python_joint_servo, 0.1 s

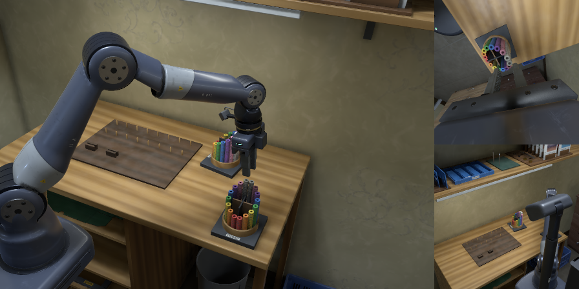R joints 46 43 61 -6 71 51, 436 -420 193, -1 -12 -99, 99 -10 0, 28. Torso joints 484. Base. Camera -399 -630 831, 78 29 -55, 38 -93 5
arm.servo_j([0.804, 0.748, 1.068, -0.096, 1.247, 0.895])
arm.gripper.move(0.028)
torso.move(0.484)
base.move(0.000, 0.000, 0.000)

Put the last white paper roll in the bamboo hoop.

arm.servo_j([0.773, 0.624, 1.144, -0.111, 1.287, 0.926])
arm.gripper.move(0.068)
